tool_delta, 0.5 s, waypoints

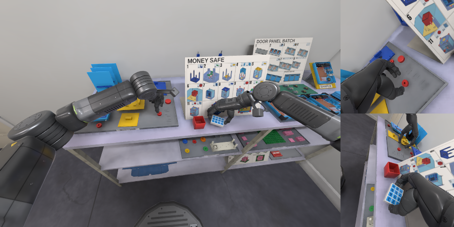R 241 435 366, -2 100 -1, -91 -1 42, 55, tips 15 11 124, 24 81 125, 6 81 125, -10 43 56, -22 41 51. L -54 408 422, 0 100 0, -16 0 -99, 34, tips 15 -22 124, 24 -71 125, 6 -71 125, -10 -40 66, -21 -39 60. Base. Head -4 38. Camera 471, 1 73 68, 100 -1 0

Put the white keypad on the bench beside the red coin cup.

R502501519500500501485t501516498i500492499m500493499r500499500l501500500 L500501531500500500501t500500500m500501500r500500500l500500500 B500500500 E501499
